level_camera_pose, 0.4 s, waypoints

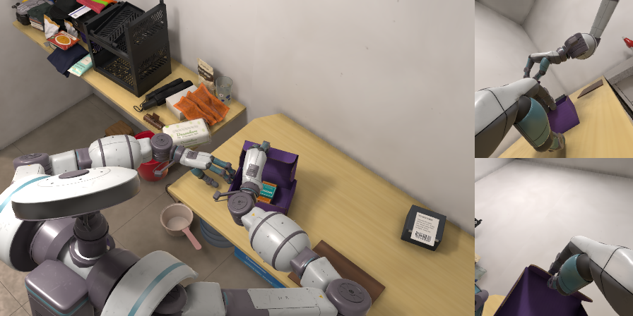R 119 1373 1151, 29 51 81, 17 -86 48, 0, tips 21 48 154, 31 68 156, 5 68 155. L -13 1532 1147, 69 68 -23, -64 73 23, 60, tips 22 -18 153, 30 -96 154, 6 -100 155. Base. Camera 2486, 2 77 63, 100 -3 0
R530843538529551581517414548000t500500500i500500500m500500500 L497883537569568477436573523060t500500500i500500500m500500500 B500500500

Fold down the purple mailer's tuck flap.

R529851537529548583516412545002t500498499i500503499m500504499 L497886537567571477433571523046i500495501m501523495
